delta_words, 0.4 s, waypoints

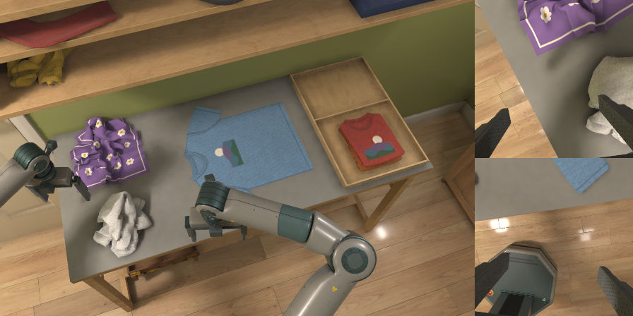R -62 1145 388, 0 100 0, 100 0 3, 128. L -570 1251 558, 0 100 0, 100 0 3, 128. Base. Camera 2191, -1 87 49, 100 1 0

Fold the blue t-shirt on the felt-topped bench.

R right 1 tipaway 0 L right 1 tipaway 0 B516458511
